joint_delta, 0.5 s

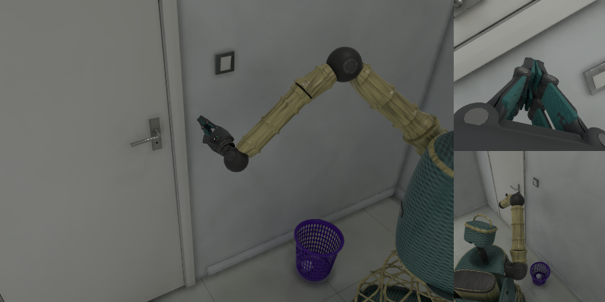R joints 132 -5 28 89 54 90 -93, 947 -86 1072, 73 -67 16, -56 -44 71, 0. Torso joints 463. Camera 503 1138 1829, 23 -79 -57, -96 -28 0

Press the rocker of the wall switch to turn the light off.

R608504485576547486281505
